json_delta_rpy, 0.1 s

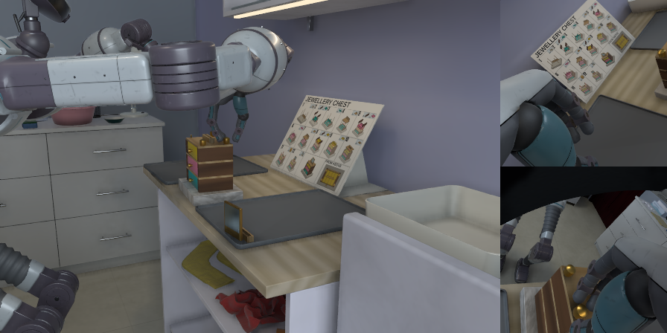R 655 14 188, -1 7 -100, -92 40 3, 22, tips 21 37 154, 33 79 155, 9 79 154. L 501 412 270, 5 -1 -100, -97 23 -5, 28, tips 22 -34 153, 34 -83 155, 9 -82 154. Base. Camera 529 -1208 388, 15 96 -23, 99 -15 0

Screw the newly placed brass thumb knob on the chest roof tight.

{"right": {"position": {"x": 0.0, "y": 0.7, "z": -0.2}, "rotation": {"roll": 0.1, "pitch": -0.3, "yaw": 11.7}}}
